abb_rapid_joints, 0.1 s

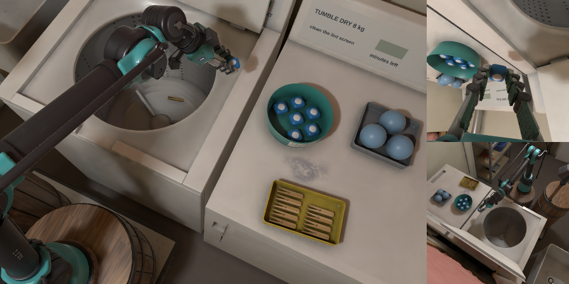R joints -83 14 106 -29 63 -125, 407 650 604, 48 40 -78, -59 81 5, 30. Camera 582 125 1410, -13 34 -93, 90 43 3
MoveAbsJ [-82.8,14.5,105.8,-28.9,62.7,-125.2], vmax, fine, tool0;
g_MoveTo 30.1;

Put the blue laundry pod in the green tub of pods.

MoveAbsJ [-77.3,15.7,106.8,-28.5,59.6,-131.1], vmax, fine, tool0;
g_MoveTo 29.1;
